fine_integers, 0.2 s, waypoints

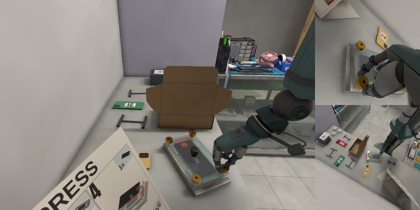R 388 241 52, 0 0 -100, 83 56 0, 0, tips 2 36 124, 27 59 125, 7 44 69. Base. Camera 291 636 452, 59 -64 -49, -73 -68 1
38784,24129,5178,-14725,-27746,-28,6,203,3613,12391,2710,5851,12532,657,4386,6885,0,0,0

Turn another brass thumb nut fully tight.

38809,24019,5163,-14736,-27725,-21,0,1803,4613,11991,2085,4631,11931,657,4385,6977,1,0,0
